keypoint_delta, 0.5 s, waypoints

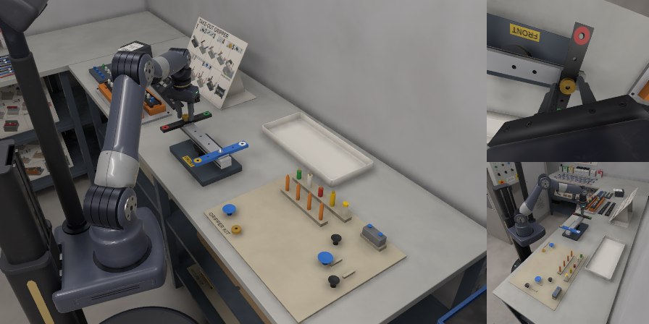R -238 841 1444, 0 100 1, -90 0 43, 38. Camera 972, -2 59 81, 100 3 0

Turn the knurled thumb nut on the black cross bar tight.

R500501500466499516535500484
